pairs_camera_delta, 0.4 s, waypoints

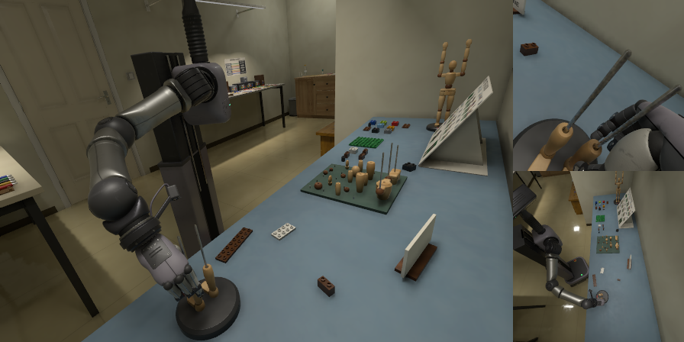R -113 203 428, 28 77 57, 64 30 -71, 16, tips 12 20 104, 13 60 106, 5 38 60, -9 34 55. Base. Camera 1143, -12 -91 -40

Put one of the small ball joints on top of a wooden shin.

position x=-29 y=-104 z=-61 rotation rx=-1.7 ry=-6.4 rz=-2.4 grip=-1 thumb thumb_x=+0 thumb_y=+0 thumb_z=+0 index index_x=+0 index_y=-1 index_z=+0 middle middle_x=+0 middle_y=-1 middle_z=+1 ring ring_x=+0 ring_y=+0 ring_z=+1 | base forward=+0 left=+0 turn_left=+0.0
